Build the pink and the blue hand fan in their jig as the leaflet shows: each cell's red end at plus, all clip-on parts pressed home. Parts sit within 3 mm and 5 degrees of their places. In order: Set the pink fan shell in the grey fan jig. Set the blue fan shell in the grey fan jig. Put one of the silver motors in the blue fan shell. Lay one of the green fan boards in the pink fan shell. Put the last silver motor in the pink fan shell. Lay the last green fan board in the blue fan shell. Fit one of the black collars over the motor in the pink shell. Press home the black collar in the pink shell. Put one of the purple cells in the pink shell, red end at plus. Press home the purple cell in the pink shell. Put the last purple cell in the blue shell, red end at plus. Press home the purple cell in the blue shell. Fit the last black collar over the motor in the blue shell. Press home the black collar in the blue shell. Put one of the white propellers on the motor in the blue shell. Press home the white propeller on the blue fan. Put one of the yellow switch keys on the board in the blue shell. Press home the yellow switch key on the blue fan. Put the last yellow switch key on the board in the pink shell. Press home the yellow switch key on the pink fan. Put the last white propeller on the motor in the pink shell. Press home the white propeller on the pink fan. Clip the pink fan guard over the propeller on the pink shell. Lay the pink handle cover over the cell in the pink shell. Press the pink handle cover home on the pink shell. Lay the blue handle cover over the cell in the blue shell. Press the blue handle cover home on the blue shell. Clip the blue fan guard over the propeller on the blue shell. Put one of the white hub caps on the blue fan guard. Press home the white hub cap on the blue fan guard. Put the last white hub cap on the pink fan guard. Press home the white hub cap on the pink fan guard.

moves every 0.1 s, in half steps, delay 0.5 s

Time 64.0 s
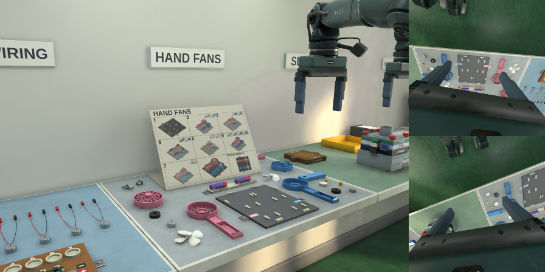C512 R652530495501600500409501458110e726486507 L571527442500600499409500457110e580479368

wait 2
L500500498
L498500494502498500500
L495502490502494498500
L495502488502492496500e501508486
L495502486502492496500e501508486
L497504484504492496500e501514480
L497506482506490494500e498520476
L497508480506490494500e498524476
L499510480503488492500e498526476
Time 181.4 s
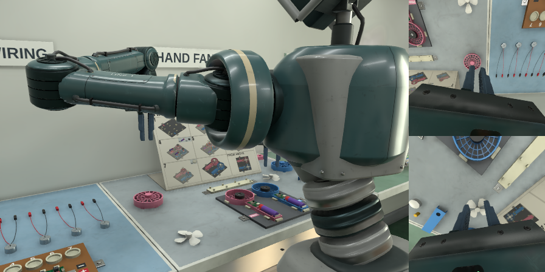C512 R565592536500600499401500511032e631514507 L462551465500600500405500469012e433508396

hold
hold
hold
R500512500
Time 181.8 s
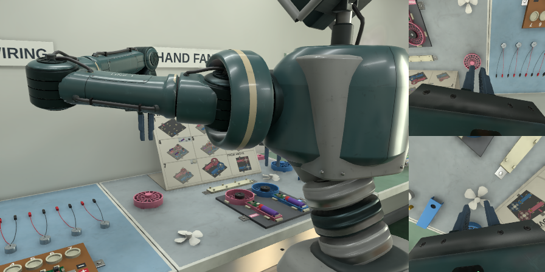C512 R567594543500600500401500512032e630516507 L462551465500600500405500469012e433508396

R500524500
R500536498
R498540500
R498536500
R500522500
R500512500
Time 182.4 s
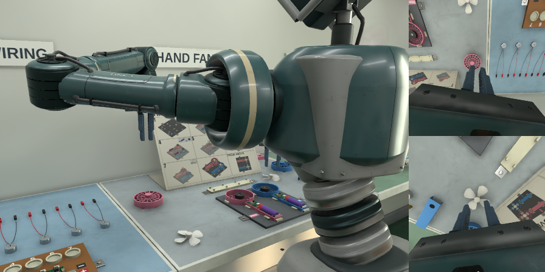C512 R567595543500600500401500512032e629517507 L461551465500600500405500469012e433508396

hold
hold
hold
hold
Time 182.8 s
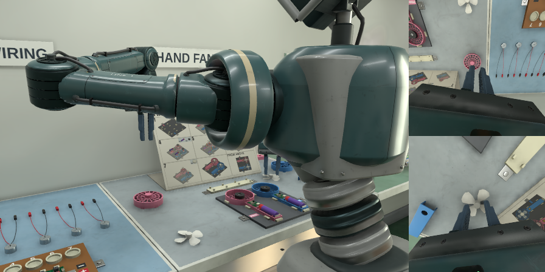C512 R567603543500600500401500512032e628521507 L461551465500600500405500469012e433508396

R500500500500500500479
hold
hold
hold
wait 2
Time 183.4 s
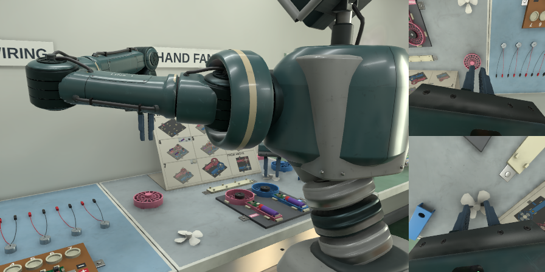C512 R567605543500600500401500512032e627522507 L462551465500600500405500469012e433508396

R500490500500500500496
R500470498e504480502
R495448488500502500500e508464501
R490434471
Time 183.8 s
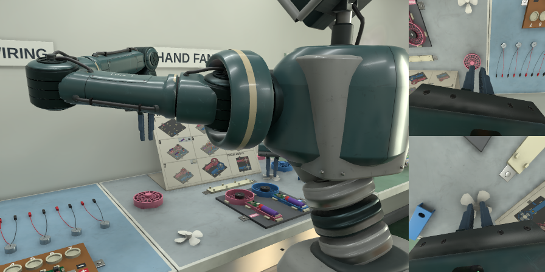C512 R567605543500600500401500512015e627522507 L462551465500600500405500469012e433508396

R484436447498504500500
R474450426498504500500
R469470412500504500500
R467486404500504500500
R467498404500504500500
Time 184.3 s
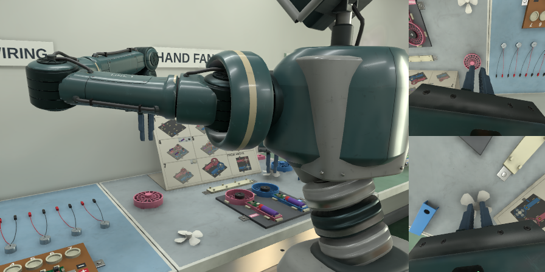C512 R567599542500600500401500513015e628518507 L462551465500600500405500469012e433509396

R467504408498504500500
R472508422498504500500
R477510437e476494502
R485512459e480498501 Le500496500
